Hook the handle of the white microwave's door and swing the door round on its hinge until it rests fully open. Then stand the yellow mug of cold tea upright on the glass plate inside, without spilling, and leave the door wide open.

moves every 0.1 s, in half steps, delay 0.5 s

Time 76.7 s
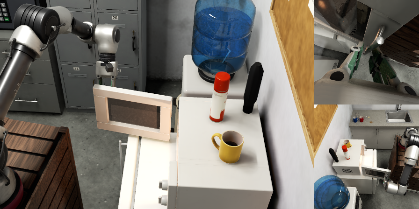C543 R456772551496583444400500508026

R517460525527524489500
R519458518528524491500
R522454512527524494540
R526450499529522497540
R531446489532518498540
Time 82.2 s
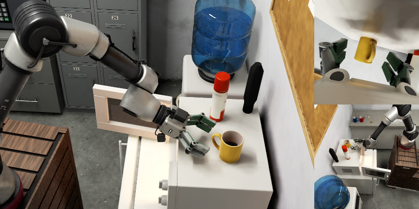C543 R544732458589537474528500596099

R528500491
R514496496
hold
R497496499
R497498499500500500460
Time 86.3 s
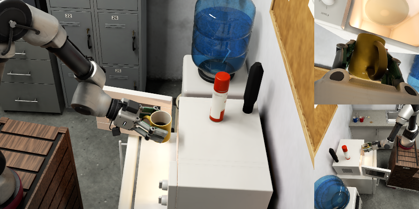C543 R508734473592537492508500600065

R492584524500494500500
R499570520500494500500
R507554514
R513530508
R512510504
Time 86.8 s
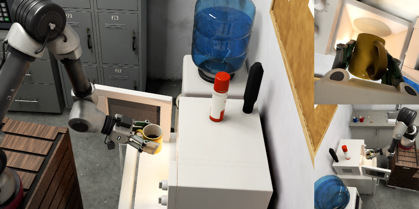C543 R502759481593537497503500600065

R507498500500498500500
R502496499
hold
hold
R504496499
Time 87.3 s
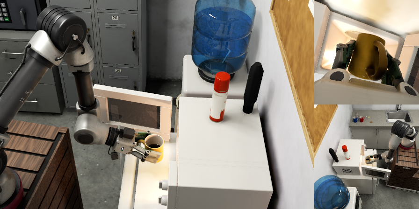C543 R505774486593537500500500600065

R516496499
R532498498
R548500496
R564502495
R574502496501500502500
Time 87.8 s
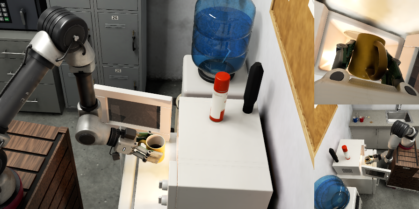C543 R505774486593537501499500600065

R577502496
R577500496
R574500496
R572502495
R570502496
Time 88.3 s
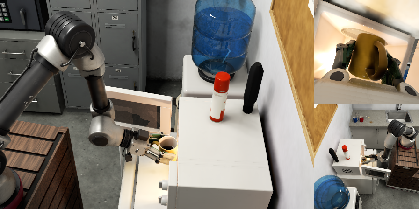C543 R518776485593537501499500600065

R567502496
R558502497
R547502498
R531506499
R513510498
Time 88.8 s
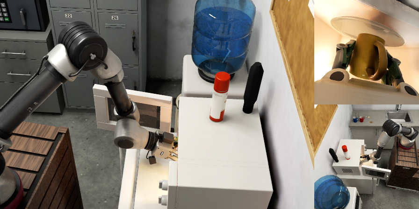C543 R539777484593538501499500600065

R504508499
R500504500
hold
hold
R498502497500500500528
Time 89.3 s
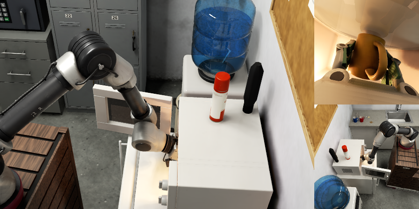C543 R552780483593538501499500600065

hold
hold
R497502499
hold
hold
